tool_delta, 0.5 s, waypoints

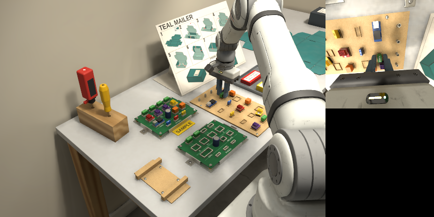R 210 693 1035, 0 100 0, -70 0 72, 21. Base. Camera 715, -2 59 81, 100 4 0

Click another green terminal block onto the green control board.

R500500501500500500479
